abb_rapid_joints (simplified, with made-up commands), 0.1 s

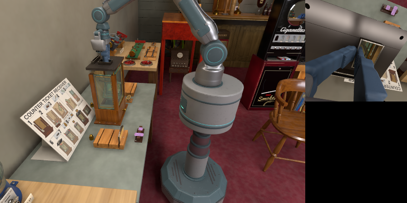R joints 9 32 89 1 59 -2, 621 -93 381, 1 1 -100, 14 99 1, 2. Torso joints 243. Base. Camera 414 949 743, -6 -85 -52, -100 5 2
MoveAbsJ [9.2,32.4,88.6,0.6,58.5,-1.7], v10, fine, tool0;
g_MoveTo 2.3;
Set_torso [243.2];
Set_base [0.0,0.0,0.0];

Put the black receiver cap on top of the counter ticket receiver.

MoveAbsJ [9.2,32.9,89.1,0.5,57.5,-1.7], v50, fine, tool0;
g_MoveTo 0.0;
Set_base [-0.1,-0.1,0.0];
